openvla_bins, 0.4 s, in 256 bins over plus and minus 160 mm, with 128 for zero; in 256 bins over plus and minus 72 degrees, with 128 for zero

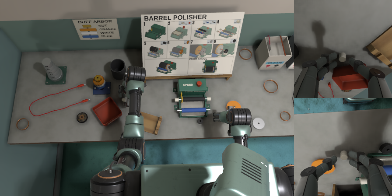R 362 89 1283, 0 7 100, -100 3 0, 28, tips 0 -23 145, 12 22 146, -12 22 146. L -114 5 1319, -29 43 85, 29 89 -35, 28, tips 0 23 145, 12 -22 146, -12 -22 146. Base. Camera 1256, -1 -37 -93

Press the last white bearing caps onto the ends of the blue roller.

128 130 132 128 128 128 57 128 127 129 128 129 129 128 128 128 128 130 132 128 128 128 56 128 130 129 128 128 128 128 128 129 128 128 128
